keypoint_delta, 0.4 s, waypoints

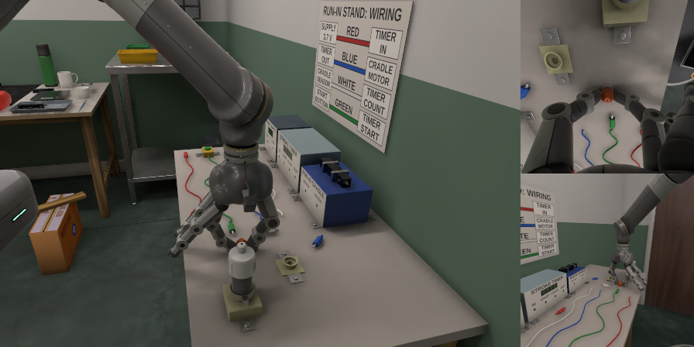R -28 416 553, 0 100 0, -99 0 -14, 19, tips 0 -22 176, 30 124 157, 0 20 178, -30 119 162. Camera 1221, 1 44 90, 100 -2 0

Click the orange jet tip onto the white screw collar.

R500466497483499497516499502t500520491i500487510m500468486r500491507
